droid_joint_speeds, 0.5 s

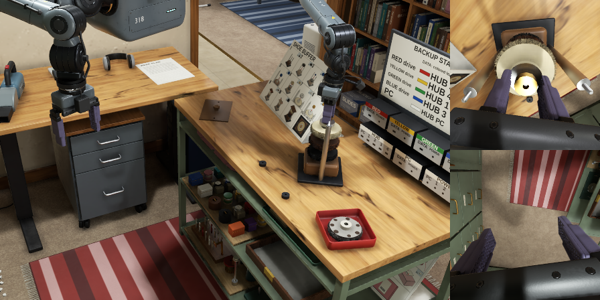R joints 16 109 -20 130 -75 12 125, 300 -463 394, 0 0 -100, 0 100 0, 94. L joints 85 42 -106 72 -71 3 -40, 561 346 228, 0 0 -100, 33 -94 0, 41. Torso joints 674. Base. Camera 1340 -1090 1099, -55 64 -54, 74 67 3

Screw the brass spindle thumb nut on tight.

[0.00, 0.00, 0.01, 0.00, 0.00, 0.01, 0.00, 0.00, -0.04, 0.01, 0.09, -0.01, -0.06, -0.05, 2.22, 0.57, -0.003, 0.000, 0.000, 0.000]
